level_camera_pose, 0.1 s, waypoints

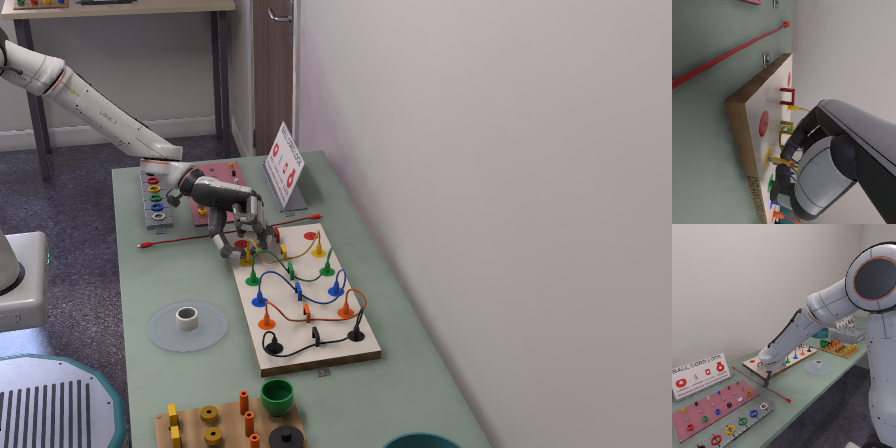R -147 957 1382, 32 57 -76, 94 -6 35, 0, tips 24 51 154, 26 79 157, 9 64 88, -14 61 79, -31 59 72. Base. Camera 1002, 2 53 85, 100 -4 0
R463739595532557424594494535000t500500500i500500500m500500500r500500500l500500500 B500500500

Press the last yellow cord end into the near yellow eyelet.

R463739595531558425593495535000t501507498i501494497l501500501
